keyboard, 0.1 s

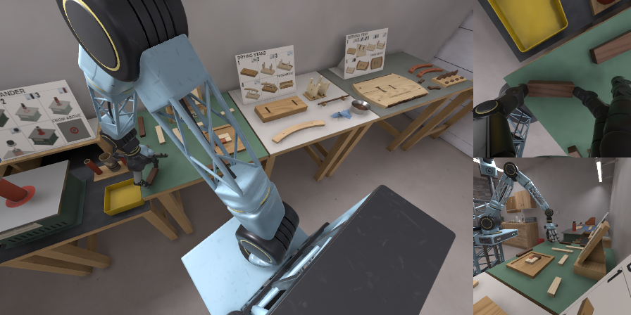R -401 710 452, 0 100 4, 14 -4 99, 84, tips 0 -57 176, 30 113 167, 0 50 178, -30 112 167. Base. Camera 749, 0 79 61, 100 0 0

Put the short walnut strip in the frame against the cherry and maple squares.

> d6 r9 w3 q2 x15 index 0 -2 2
